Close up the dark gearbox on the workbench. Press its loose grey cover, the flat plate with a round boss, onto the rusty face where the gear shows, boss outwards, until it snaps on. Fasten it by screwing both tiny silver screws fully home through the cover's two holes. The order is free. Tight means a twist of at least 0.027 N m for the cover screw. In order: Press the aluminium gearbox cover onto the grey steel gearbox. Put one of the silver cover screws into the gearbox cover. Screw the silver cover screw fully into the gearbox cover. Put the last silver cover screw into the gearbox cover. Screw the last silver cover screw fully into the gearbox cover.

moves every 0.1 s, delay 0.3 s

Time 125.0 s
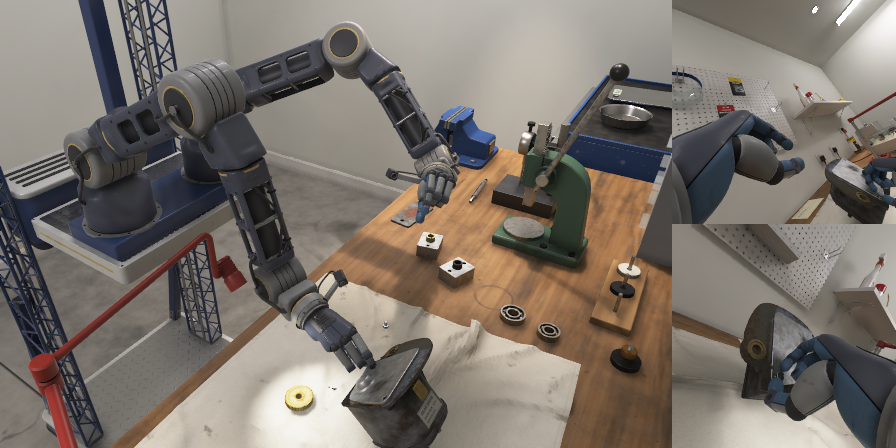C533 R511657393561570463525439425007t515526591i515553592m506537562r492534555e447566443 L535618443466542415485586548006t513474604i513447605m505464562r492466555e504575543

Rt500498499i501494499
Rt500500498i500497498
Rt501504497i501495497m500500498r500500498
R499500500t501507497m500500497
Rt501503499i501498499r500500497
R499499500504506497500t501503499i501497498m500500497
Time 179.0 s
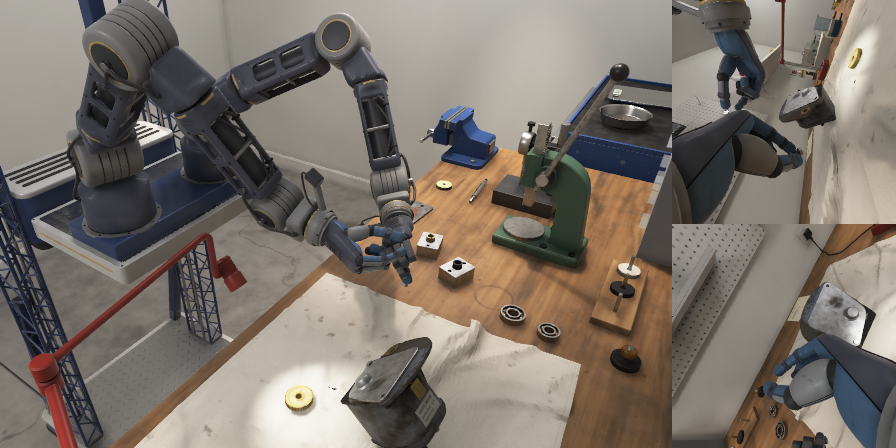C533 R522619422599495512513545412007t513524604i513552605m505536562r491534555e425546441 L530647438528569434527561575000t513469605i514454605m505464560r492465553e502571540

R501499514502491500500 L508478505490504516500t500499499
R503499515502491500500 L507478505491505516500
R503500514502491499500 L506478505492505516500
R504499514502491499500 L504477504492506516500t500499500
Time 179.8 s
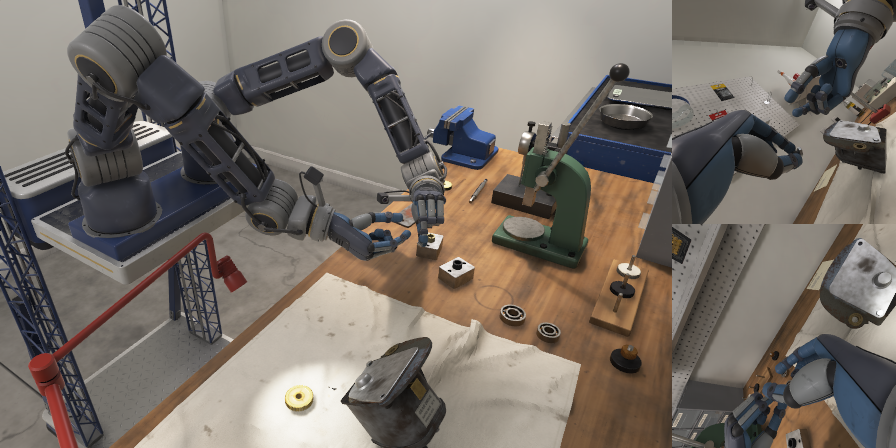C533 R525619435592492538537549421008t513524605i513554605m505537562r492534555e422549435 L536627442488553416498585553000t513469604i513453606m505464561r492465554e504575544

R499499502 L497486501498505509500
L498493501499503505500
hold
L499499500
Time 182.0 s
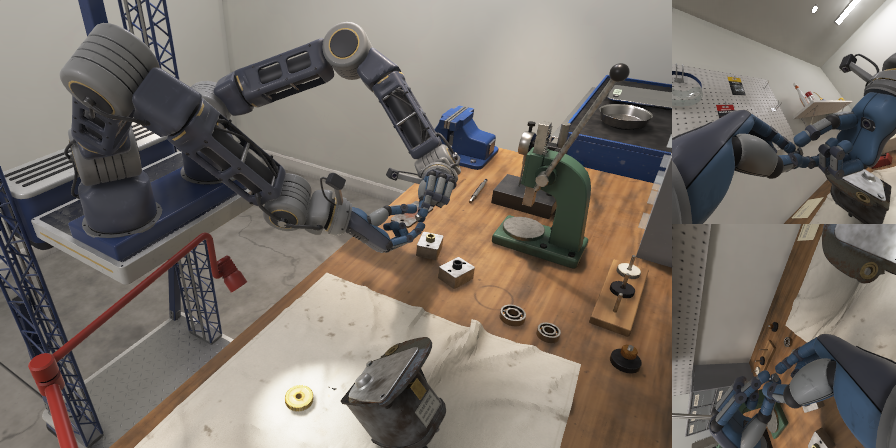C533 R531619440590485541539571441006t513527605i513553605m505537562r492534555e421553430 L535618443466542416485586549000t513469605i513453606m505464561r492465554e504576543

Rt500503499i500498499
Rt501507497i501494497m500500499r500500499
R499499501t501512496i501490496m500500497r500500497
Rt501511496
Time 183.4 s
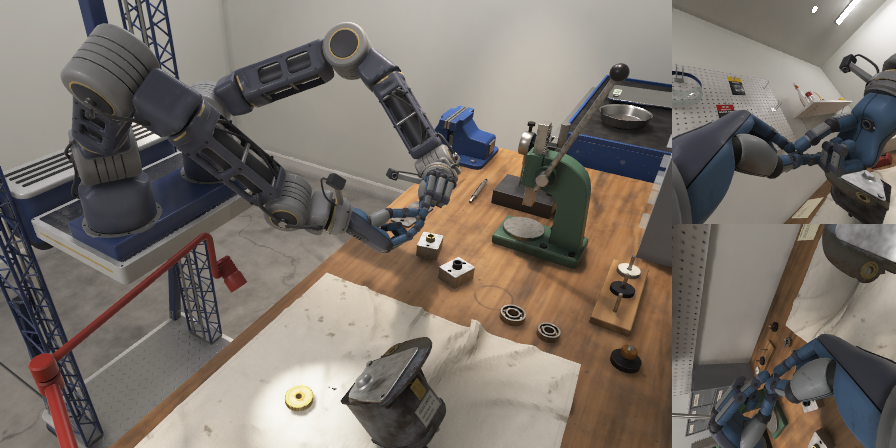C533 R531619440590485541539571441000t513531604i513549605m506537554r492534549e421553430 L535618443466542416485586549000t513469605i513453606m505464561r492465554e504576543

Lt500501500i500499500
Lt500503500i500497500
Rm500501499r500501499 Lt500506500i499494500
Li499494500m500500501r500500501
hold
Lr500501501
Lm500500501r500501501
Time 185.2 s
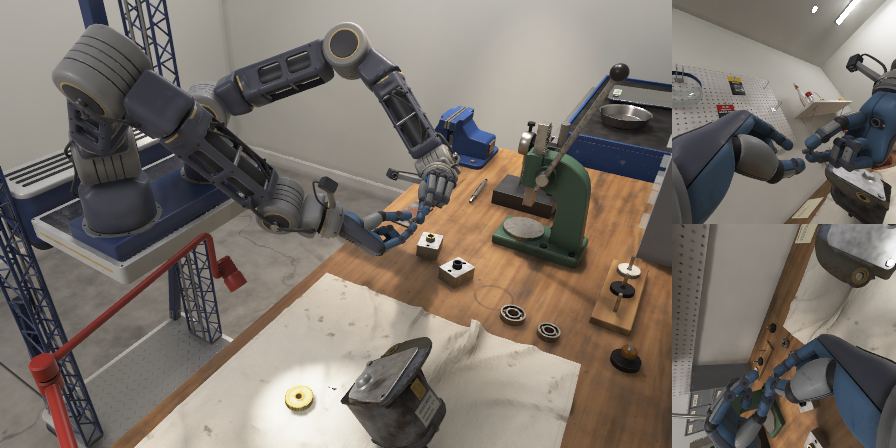C533 R526620438590485541539571441000t513531604i513549605m506538552r492536547e417553428 L535618443466542416485586549007t513475605i513447606m506464562r492466555e504576543

R497499500
hold
hold
hold
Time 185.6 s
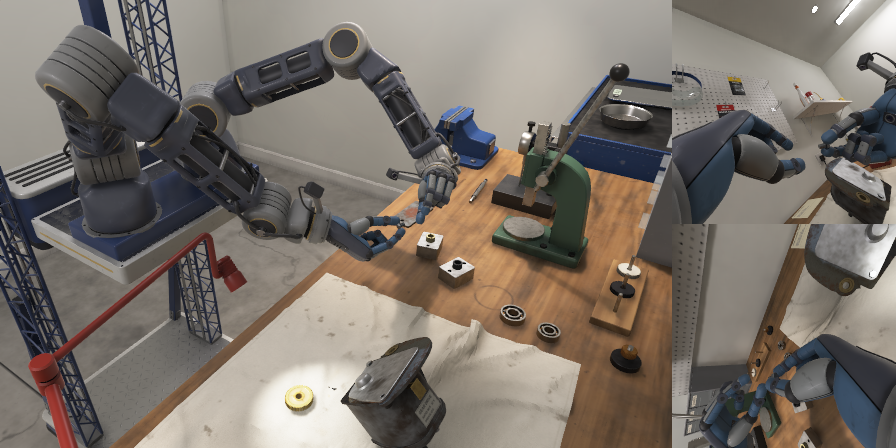C533 R522621437590485542539571441000t513531604i513549605m506538552r492536547e414553427 L535618443466542416485586549007t513475605i513447606m506464562r492466555e504576543

Lt500504501i500495501m499500504r500500501
Lt500514502i500483502m499497518r500501512
Lt500526500i502473500m498479535r499489535
Lt500531498i505471498m498459537r498463545
Lt500524497i505479497m499451526r498448536
Lm500469509r499454515
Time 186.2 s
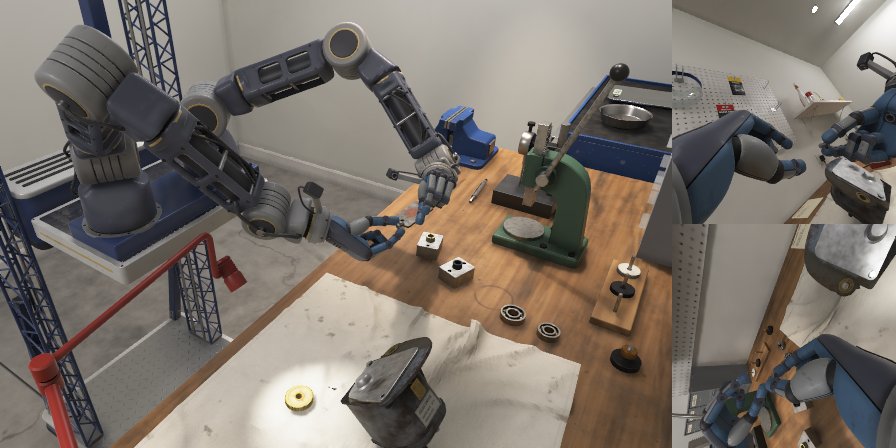C533 R522621436590485541539571441000t513531604i513549605m506538552r492536547e414553427 L535618443466542416485586549019t513482606i513437607m505464573r492468561e504576543

Lm500481501
Lr500488498
R499499500499500500500 L499499500500499500500t500496501i500505501m500506500r500503499
R500499498497500500500 L502500498501497501500t500489501i500512501m500512500r500510499
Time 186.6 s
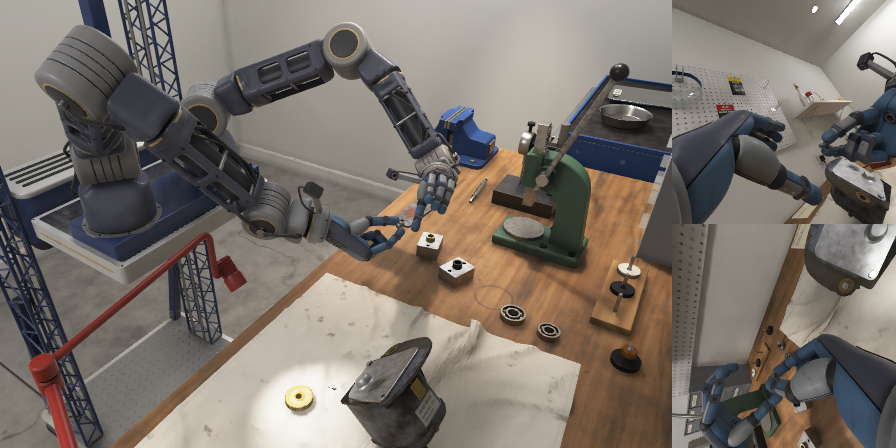C533 R522621436590485541539571441000t513531604i513549605m506538552r492536547e414553427 L535618443466542416485586549081t513509604i517413605m503417606r490418604e504576543

R502499496493501501500 L506500496503494503500t500485501i500511500
R503499493489502501500 L510501493506490505500t500488500m500512500r500511500
R504498491486503501500 L512502491508487507500t500490500i500506499m500512500r500512500e497492501
R504498488485503501500 L513503490508486508500t500489500i500511500m500512500r500512500
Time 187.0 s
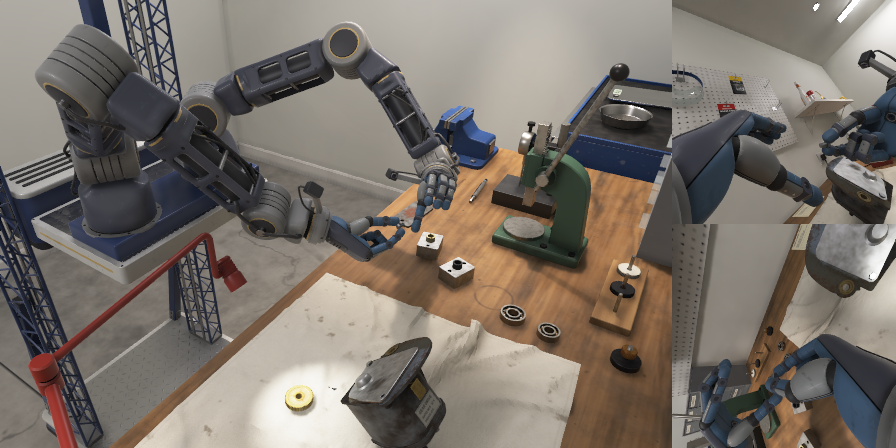C533 R523621435590486542539569439000t513531604i513549605m506538552r492536547e415552428 L536618442469542415482585549069t513503605i517421607m503422605r490420602e504575543

R504497488485503502500 L514503490508485508500t500488500i500512500m500512500r500512500
R503498487485504502500 L513503488508486508500t500489500i500511500m500505500r500505500
R503497486485504502500 L512503488507486509500t500497500i500505500m500505500r500505500
R502498485485504503500 L512504487507486509500t500497500i500505500r500503500
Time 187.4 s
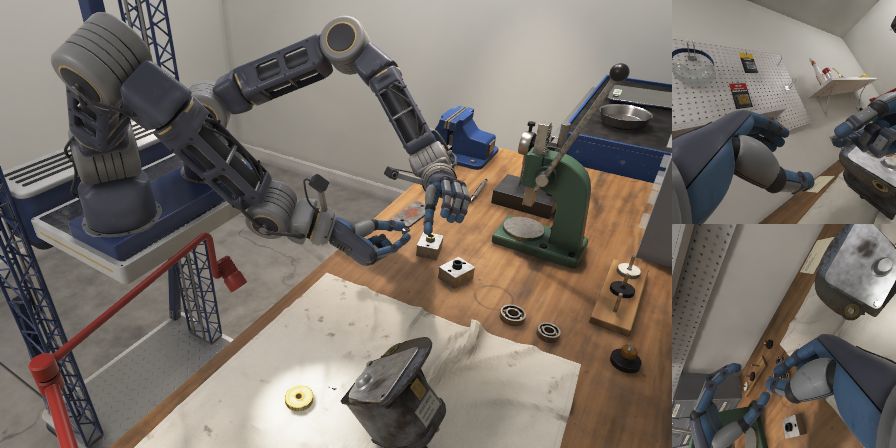C533 R525621431592497540535555424000t513531604i513549605m506538552r492536547e420549434 L542620438480549415463576553044t513490605i517432606m503435605r490433602e502571543

R501497484485504503500 L511504486507487509500i500502500m500502500
R501497484485505503500 L511505486507487510500t500493499i500504499m500502499
R501497483486505504500 L510505486507487511500t500498500i500502500m500501500
R500498482486505504500 L509505485506488512500i501500500m500499500
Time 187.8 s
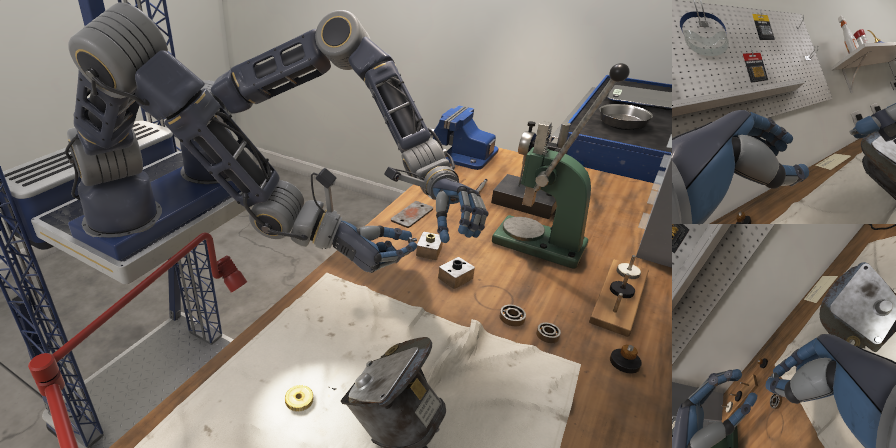C533 R526621424594509534529538412000t513531604i513549605m506538552r492536547e424547439 L548622432490557418442564551030t513483605i517440606m503441605r490440602e501568538

R499498481486506504500 L508505484506489512500i500499500m500499500
R498498480486506505500 L506506483506489513500
R497498480487506506500e510499512 L504506483505489514500
R496499479487506506500 L502506482504490514500
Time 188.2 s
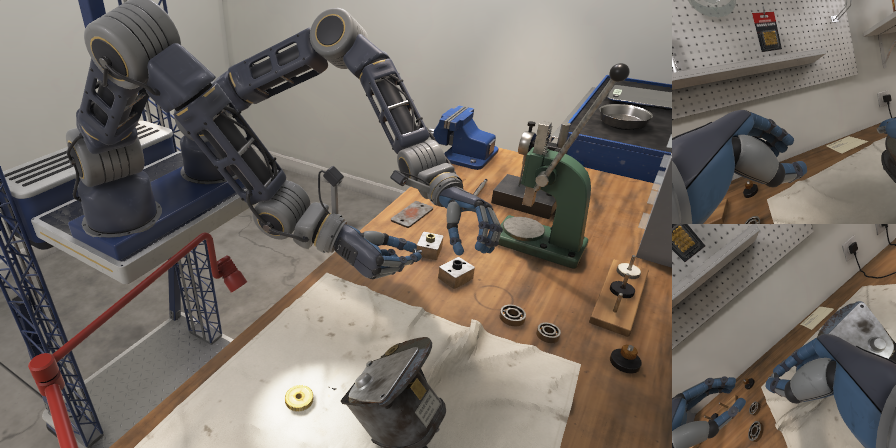C533 R527621416595521524520518404000t513531604i513549605m506538552r492536547e428546444 L553625425494563423423547544025t513480605i518442605m503441605r490440602e498566529

R496500479488507506500 L501505482504491514500
R494501478488507507500 L498505482504492515500
R494500478488507508500 L496505483503492516500
R493502477489508508500 L494505483502493517500
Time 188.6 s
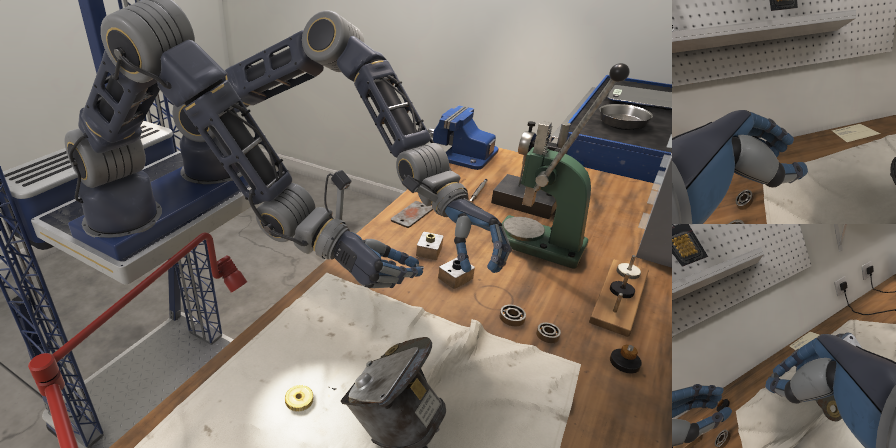C533 R526621406594532510510500401000t513531604i513549605m506538552r492536547e432546448 L555629418492567426410526534026t513480605i517441605m503441605r490440602e495566519

R491503476490508508500 L492505483501495517500
R490504476490508509500 L491505484501496517500
R489505477490508510500 L490503484501496517500
R488505477491509510500t502509497i502489496 L489503485500497517500
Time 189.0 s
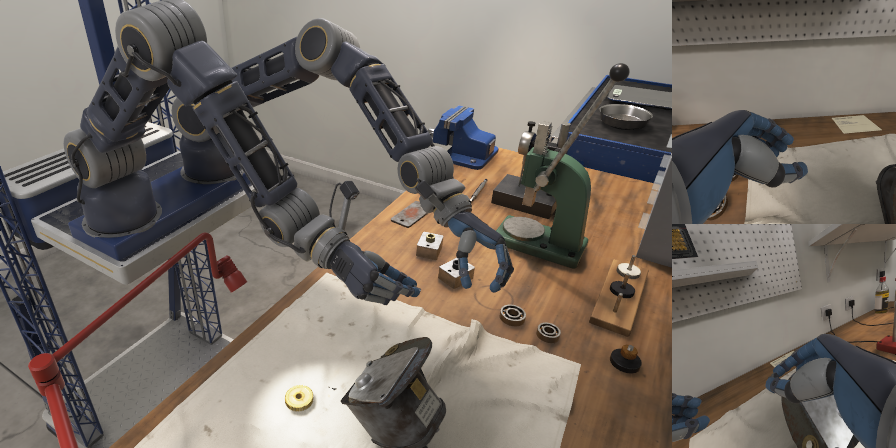C533 R524622395590544493500483401000t513531604i513549605m506538552r492536547e435547451 L553631410482567428403501524026t513480605i517441605m503441605r490440602e494569511

R486506476492509510500 L488503485498498517500
R486508476493508511500 L489503486498499518500
R484509476493508511500 L487502487498500518500
R483509477494509511500 L486502487497501517500
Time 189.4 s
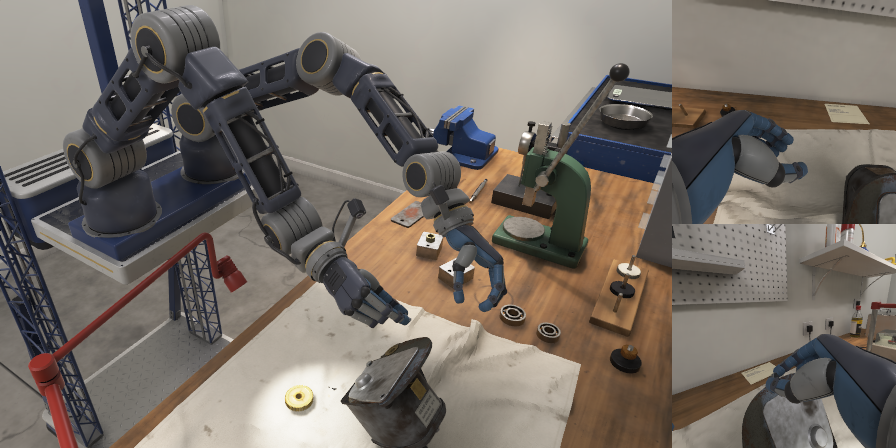C533 R518625384580554475492469405000t513531604i513549605m506538552r492536547e440550453 L548633403469561427405475519026t513480605i517441605m503441605r490440602e495575507

R482511479495509511500 L486502487496501517500
R485509483496507510500 L486502487496502517500
R489506488497505507500 L486500488495502516500
R494502494498503503500 L488500491496502513500
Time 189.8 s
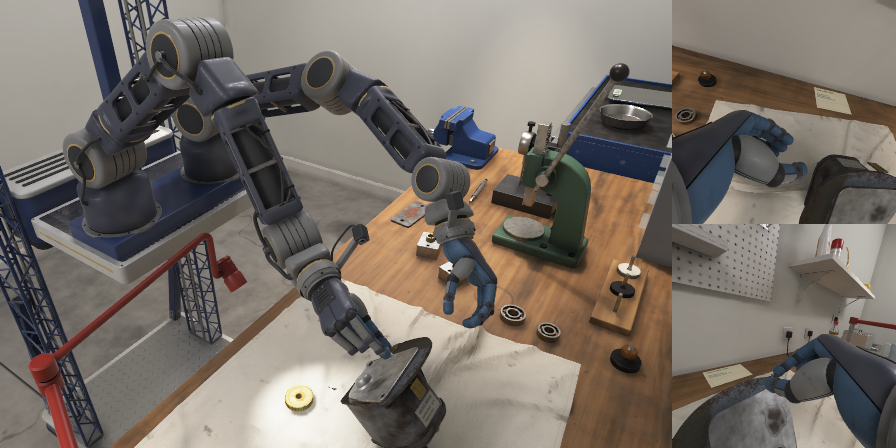C533 R511630372566564460486458410000t514531604i513549605m506538552r492536547e444554454 L543634396454547425415451521026t513480605i517441605m503441605r490440602e497584504

L492500494497502510500
L495499497
L497499500
hold
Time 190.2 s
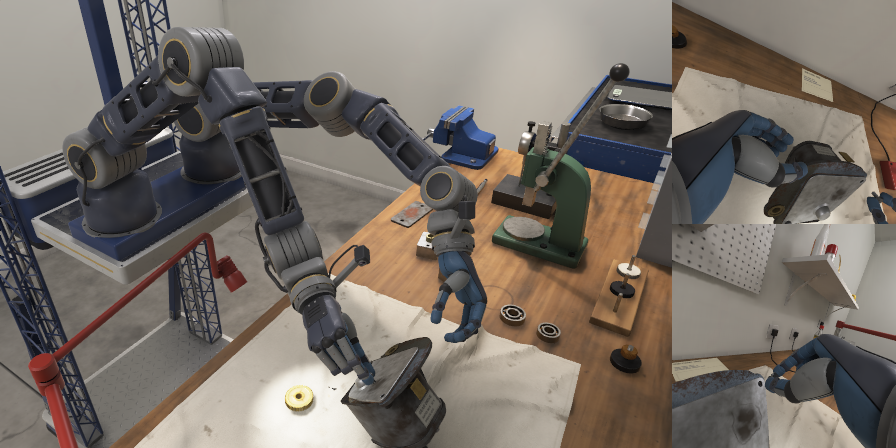C533 R507633368558567454484453413000t514531604i513549605m506538552r492536547e446556454 L537634391443531424429435527026t513480605i517441605m503441605r490440602e497593500

hold
L494500495m500501500r500501500
L489502490499500500500t500498499m500499500
L486503488t500499500i500501500m500501500
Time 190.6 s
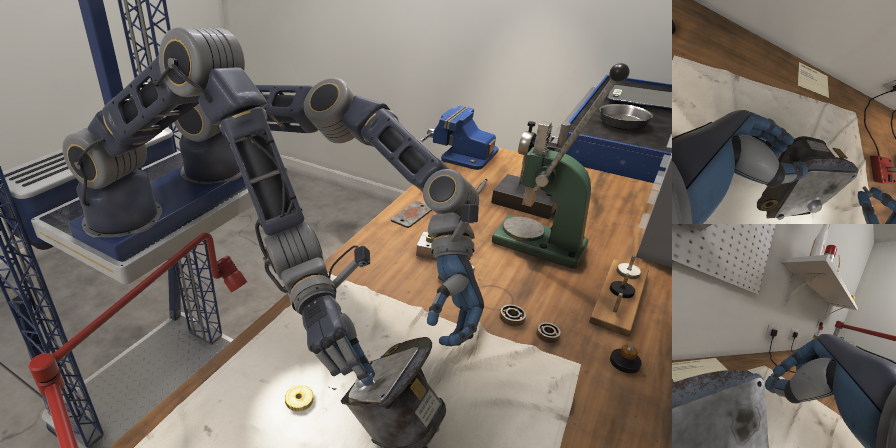C533 R507633368558567453484453413000t514531604i513549605m506538552r492536547e446556454 L536635391442529424431434528026t512480605i517441605m503441605r490440602e497593500

L488502489
L489501491500501500500
L492501493
L495500497
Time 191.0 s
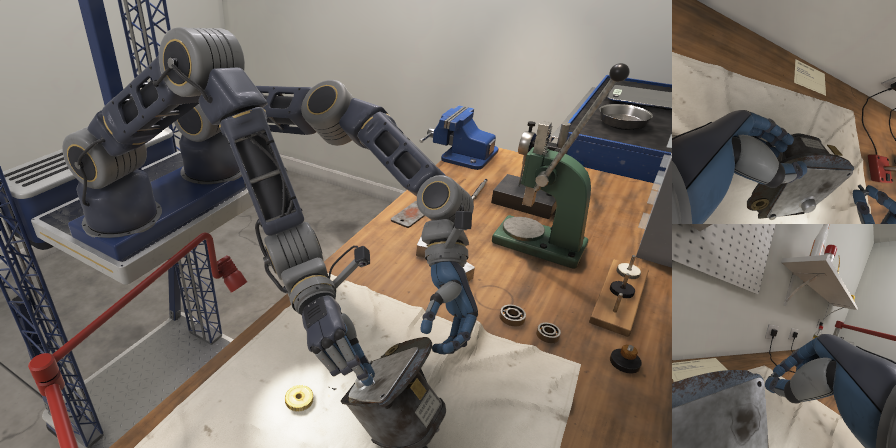C533 R507633368558567454484453413000t514531604i513549605m506538552r492536547e446556454 L532636386442528424431434528025t513479604i517442605m503441605r490441602e495594497

hold
L499499501
Lt500494500i500504500m500504500r500505500
hold
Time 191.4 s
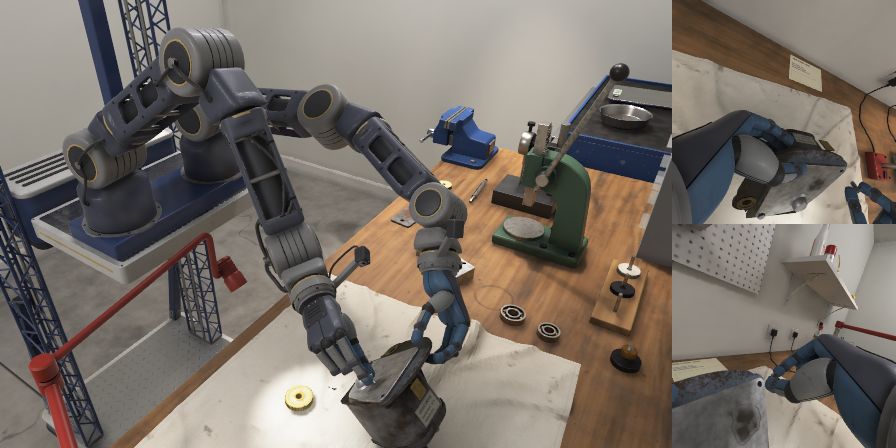C533 R507633368558567454484453413000t514531604i513549605m506538552r492536547e446556454 L530636384441528424431434529024t513479605i517442605m503442605r490441602e494594495

Li500504500m500505500r500505500
Lt500495500i500504500m500505500r500505500
Lt500495500i500504500m500505500r500505500
Lt500495500i500504500m500505500r500505500
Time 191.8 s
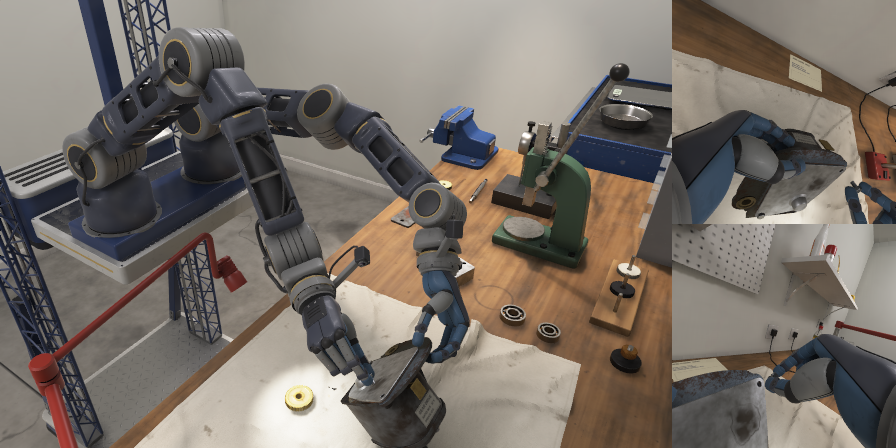C533 R507633368558567454484453413000t514531604i513549605m506538552r492536547e446556454 L530636383441528424431434529016t513474605i517446605m503446605r490446602e494594495

Lt500495500i500504500m500505500r500505500
Lt500495500i500504500m500505500r500505500
Lt500495500i500505500m500501500r500501500
Lt500499500i500505500m500499500
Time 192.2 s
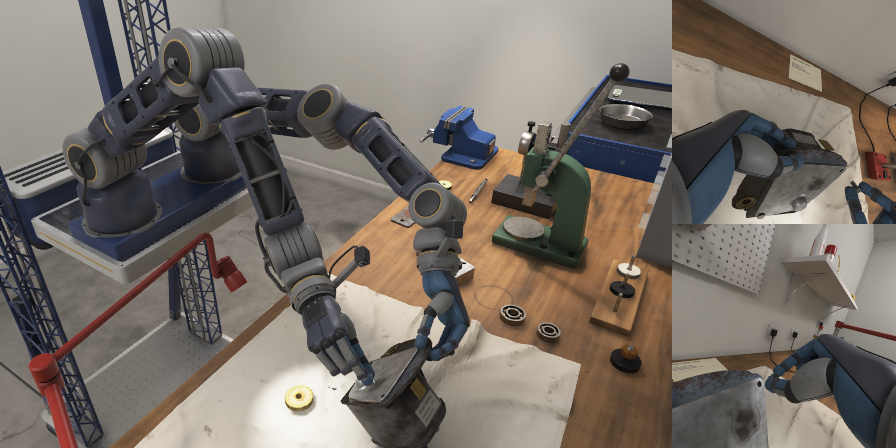C533 R507633368558567454484453413000t514531604i513549605m506538552r492536547e446556454 L530637383441528424431434529005t513469605i517450605m503451605r490451602e494594495

Lt500492497i500503499m500503499r500503499
Lt502477489i499512494m501509496r500505498
Lt505464478i499519489m501513494r501507497
Lt506462475i499522488m501513493r501508497
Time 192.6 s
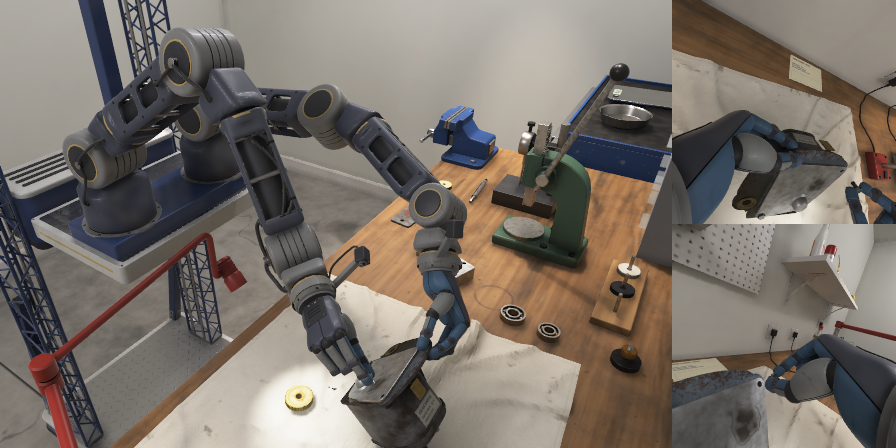C533 R507633368558567454484453413000t514531604i513549605m506538552r492536547e446556454 L530637384441528424431434529002t513467605i518453606m503452606r489452603e494594495

hold
Rt500509497
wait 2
L499500501
L499502501
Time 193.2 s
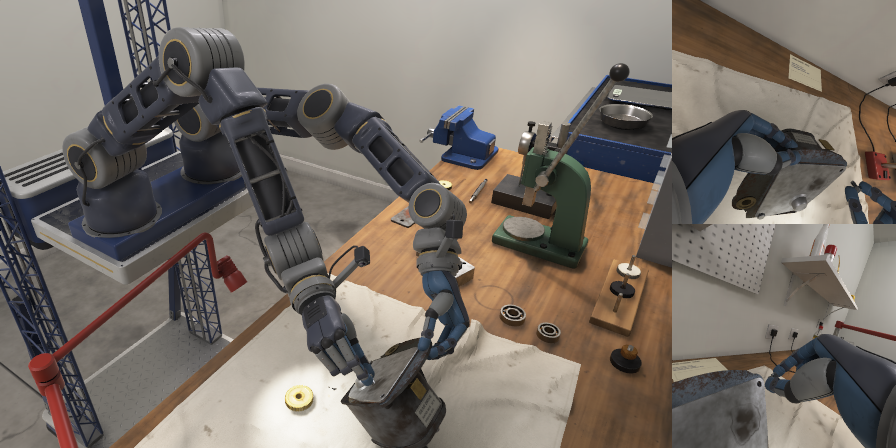C533 R507633368558567454484453413000t513531604i513549605m506538552r492536547e446556454 L530637383441528424431434529000t513465604i517453605m505453605r489453603e494594495

L498504500
hold
L497505500
hold
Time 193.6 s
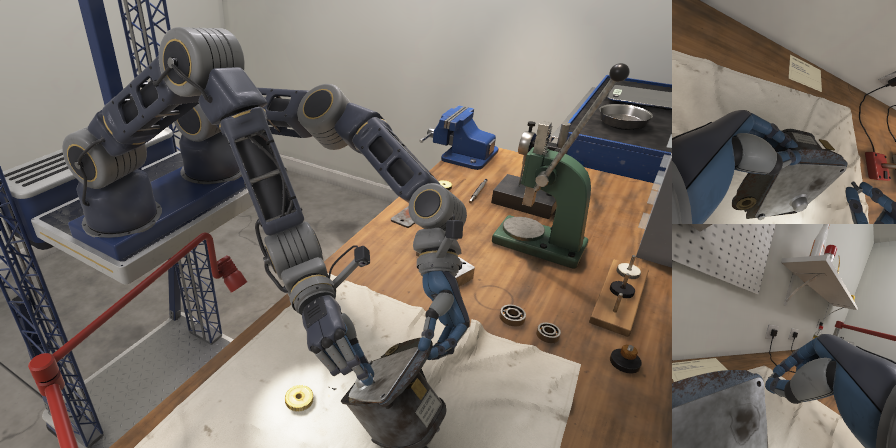C533 R507633368558567454484453413000t513531604i513549605m506538552r492536547e446556454 L530637383441528424431434529000t513465604i517454605m505454605r489453603e494595495

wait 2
R501501500501500501500 L497505500
R503503499502500501500
R504505498502499501500
R504504497
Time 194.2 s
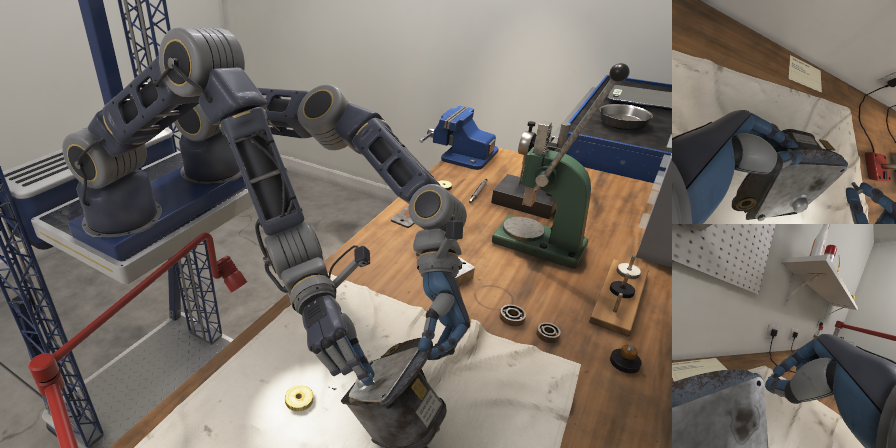C533 R508633368557568454484454413000t513531604i513549605m506538552r492536547e447556454 L530637384441528424431434529000t514465604i517454605m505454605r489454602e494595495

R503503498500500500500 L496505499
R501502499
R501501500
hold
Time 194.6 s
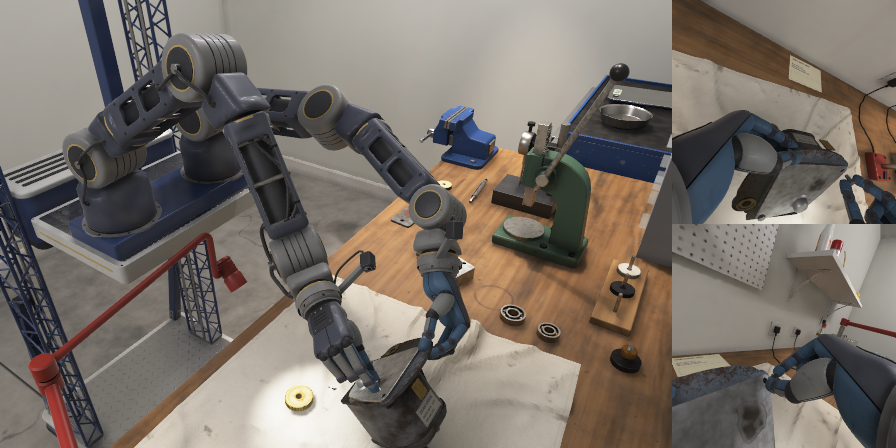C533 R510635366557569455485455412000t513531604i513549605m506538552r492536547e448558453 L530637383441528424431434529000t514465604i517454605m505454605r489454602e494595495

R500499500
hold
hold
Li499520489r501507497
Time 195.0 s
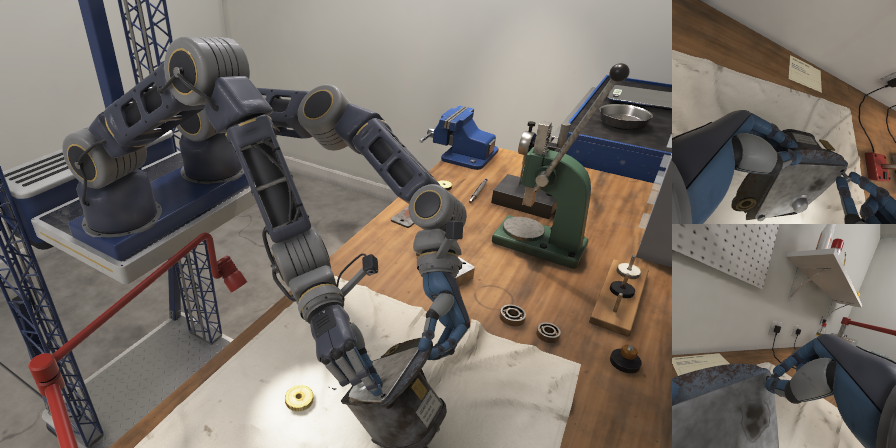C533 R510636366557569455485455412000t513531604i513549605m506538552r492536547e448559453 L530637383441528424431434529000t514465604i517454605m505454605r489454602e494595495

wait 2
R499499500
R500500500
hold
R500500500
hold
R499500500
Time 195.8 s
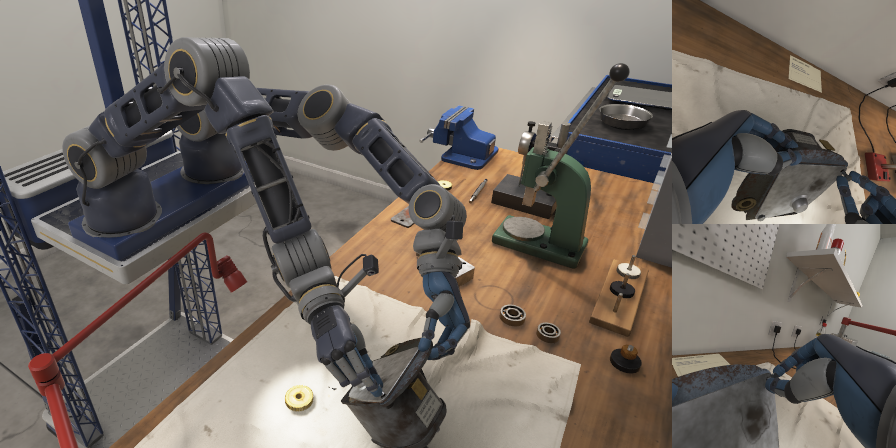C533 R510636366557569455485455412000t513531604i513549605m506538552r492536547e448559453 L530637383441528424431434529000t514466604i518454605m505454605r489454602e494595495

hold
hold
hold
R499499501
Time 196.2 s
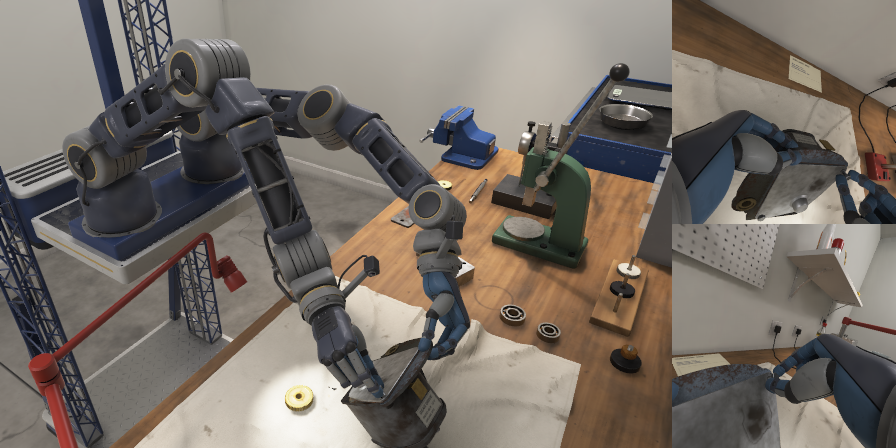C533 R511636366557569455485455412000t513531604i513549605m506538552r492536547e449560452 L530637383441528424431434529000t514465604i518454605m505454605r489454602e494595495

R498498501
Lt504463475r501508496
hold
hold
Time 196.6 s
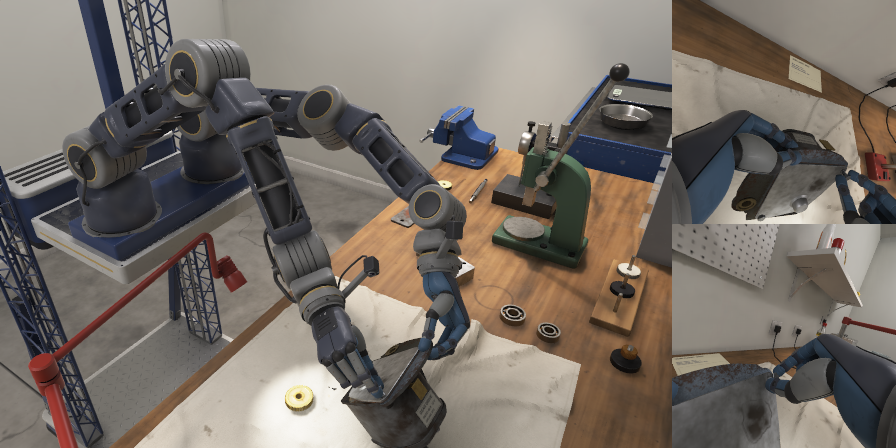C533 R510636366557569455485455412000t513531604i513549605m506538552r492536547e448559453 L530637383441528424431434529000t514466604i518454605m505454605r489454602e494595495

Rt502510497
L496505500
hold
R500499500
hold
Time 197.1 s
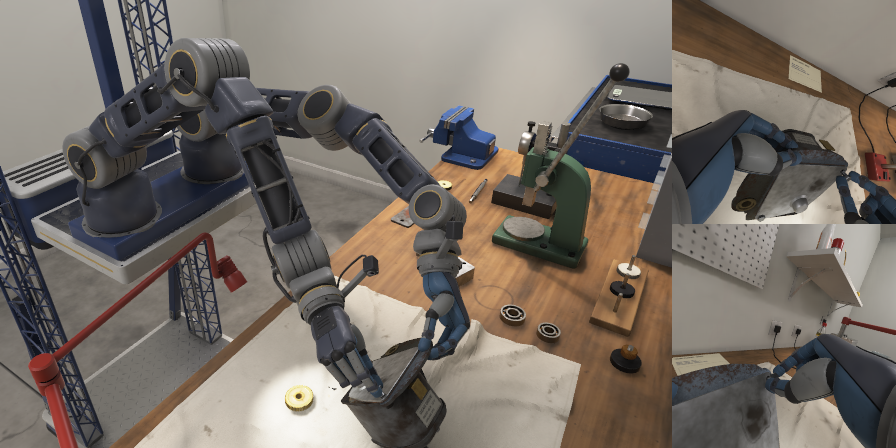C533 R510636366557569455485455412000t513531604i514549605m506538552r492536547e448559453 L530637383441528424431434529000t513466604i517455604m505454605r489455602e494595495

hold
hold
hold
hold
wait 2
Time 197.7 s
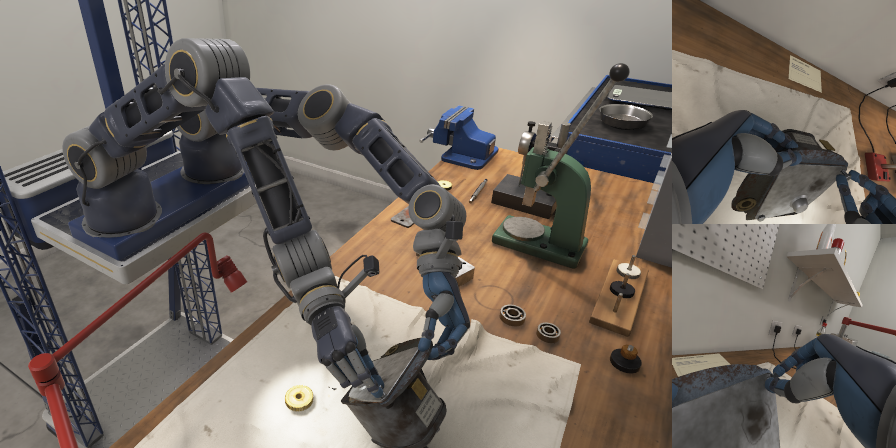C533 R510636366557569455485455412000t513531604i514549605m506538552r492536547e448559453 L530637383441528424431434529000t513466604i517455604m505454605r489454602e494595495

R499500500
hold
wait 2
R499498501
R498497502
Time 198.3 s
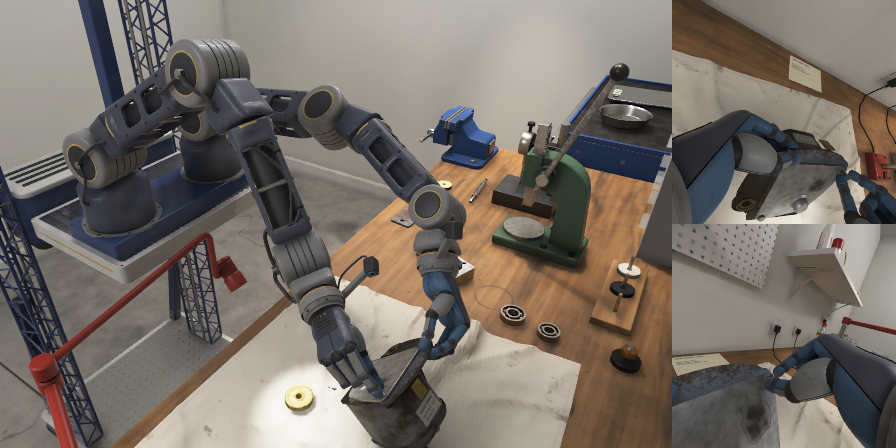C533 R510636366557569455485455412000t513531604i514549605m506538552r492536547e448560452 L530637383441528424431434529000t513466604i517455604m505454605r489454602e494595495

hold
hold
R499499500
hold
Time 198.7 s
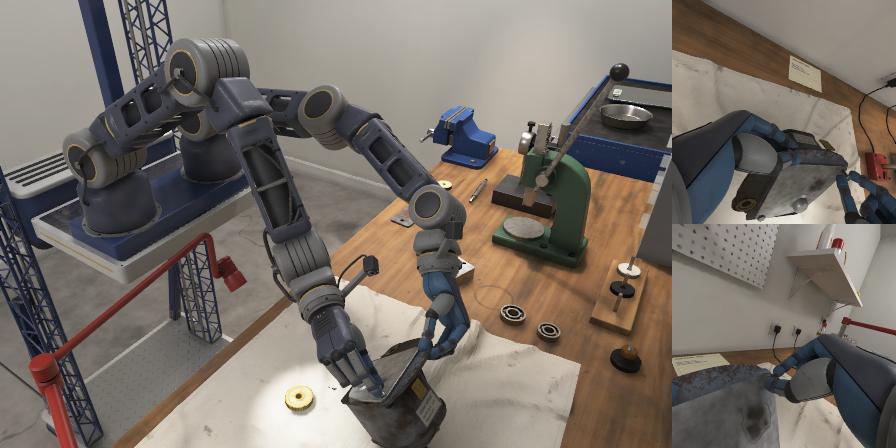C533 R510636366557569455485455412000t513531604i514549605m506538552r492536547e448559453 L530637383441528424431434529000t513466604i517455604m505454605r489455602e494595495

hold
hold
R500500500
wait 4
R500500500
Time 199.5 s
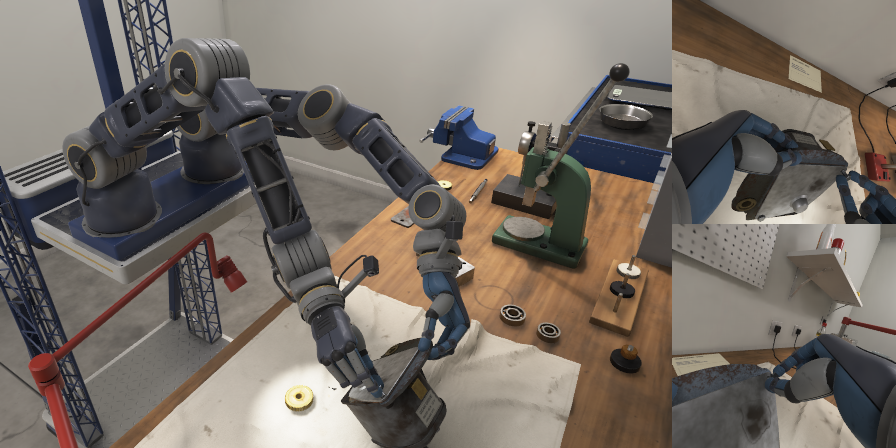C533 R510636366557569455485455412000t513531604i514549605m506538552r492536547e448559453 L530637383441528424431434529000t513466604i517455604m505454605r489455602e494595495

hold
hold
R499500500
hold
Li499519490r502509496
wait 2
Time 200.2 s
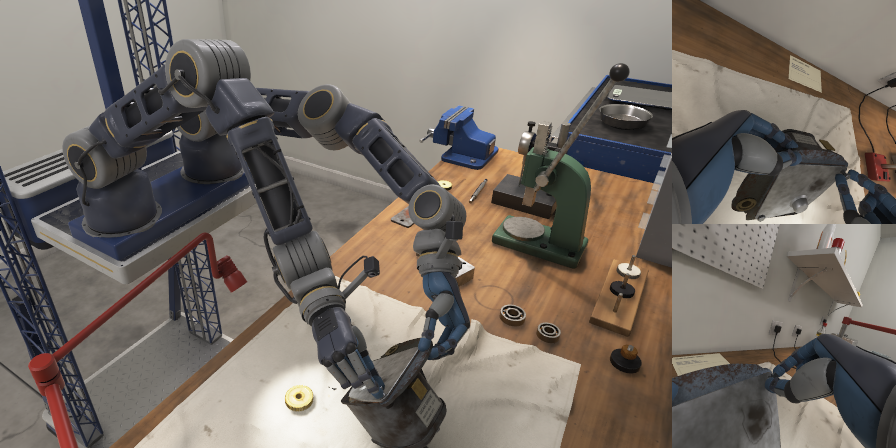C533 R511637366557569455485455412000t513531604i514549605m506538552r492536547e449560452 L530637383441528424431434529000t513466604i517455604m505454605r489455602e494595495

R500500500
Lr501508496
hold
R500500500
hold
L496506499
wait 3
R500500500502499500500
R500500499503498501500
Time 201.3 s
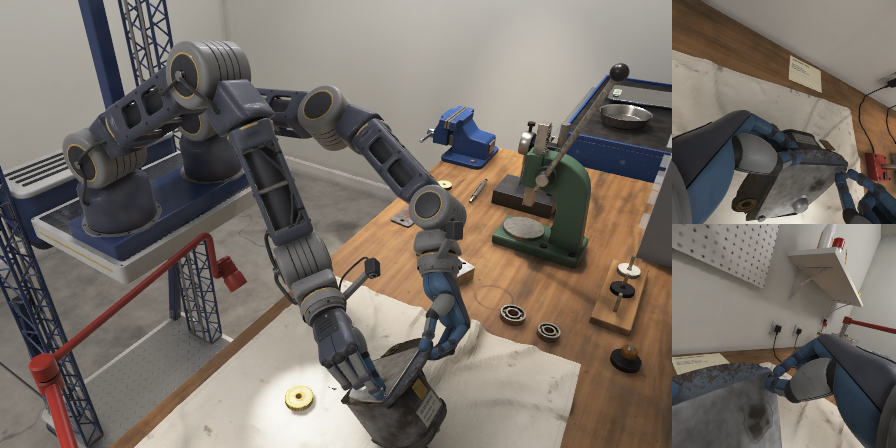C533 R511637365557569455485455412000t514531604i514549605m506538552r492536547e449560452 L530637383441528424431434529000t514466604i517455604m505455605r490455602e494595495

R500500499504497501500
R500500499504497501500t500509497
hold
hold
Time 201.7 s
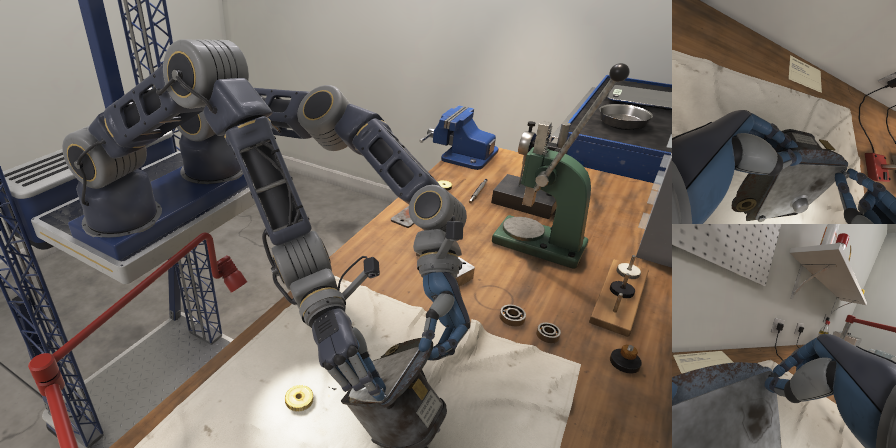C533 R511637365557571460488459410000t514531604i513549605m506538552r492536547e447559451 L530637383441528424431434529000t514466604i517455604m505455605r490455602e494595495

R499500500507508495500e508503510 L496505500
R499500499513516491500
R500499500515519490500 L496506500
R500499500516519489500e502501502
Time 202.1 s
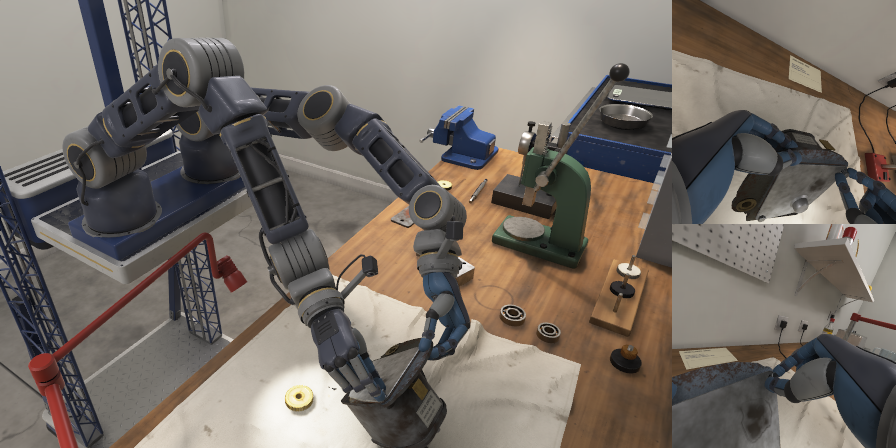C533 R511637365558572462484465408000t514531604i514548605m506538552r492536547e448559452 L530637383441528424431434530000t513466604i517455604m505455605r490455602e494595495

R500499501517520488500e489497484
R499500500518522488500e483498474
R499499501518523488500 L496506499
R499499501522527486500t505511497i501491497
